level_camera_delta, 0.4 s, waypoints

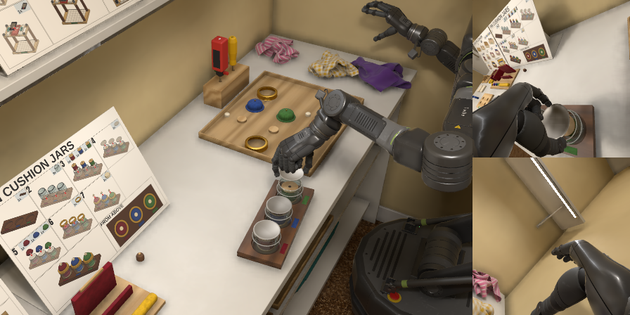R 467 842 1788, -70 41 59, -43 -90 11, 96, tips 15 -12 123, 21 106 124, 4 106 125, -13 107 122, -28 104 102. L 139 918 1087, -2 100 0, 98 2 19, 40, tips 15 -9 124, 15 -84 125, 6 -43 70, -10 -41 62, -22 -40 56. Base. Camera 1025, 0 63 78, 100 0 0

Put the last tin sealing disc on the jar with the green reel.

R500500500t500500500i500500500r500500500 L500531501500500500485t500497500i500503500m500500500r500500500l500500500 B500500500
